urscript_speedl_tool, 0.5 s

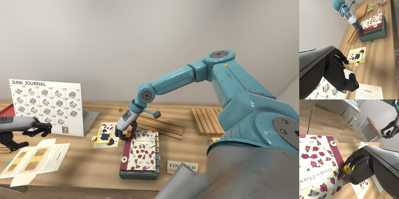R -97 441 269, 0 100 0, -86 1 -51, 22, tips 14 28 124, 24 66 125, 6 65 124. L -397 354 193, 0 100 0, -73 0 -69, 20, tips 17 -22 106, 17 -71 108, 6 -43 74. Base. Head -43 40. Camera 556, 0 64 76, 100 0 0

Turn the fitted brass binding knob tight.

speedl(in_tool([0.000, -0.001, -0.002, 0.01, -0.01, -1.85]), a=5) # right
rq_move(193) # right
set_thumb([0.000, 0.000, 0.000]) # right
set_index([0.000, 0.002, 0.000]) # right
set_middle([0.000, 0.000, 0.000]) # right
speedl(in_tool([0.000, 0.000, 0.000, 0.00, 0.00, 0.00]), a=5) # left
rq_move(201) # left
set_thumb([0.000, 0.000, 0.000]) # left
set_index([0.000, 0.000, 0.000]) # left
set_middle([0.000, 0.000, 0.000]) # left
set_base([0.000, 0.000, 0.000])
set_head([0.00, 0.00])
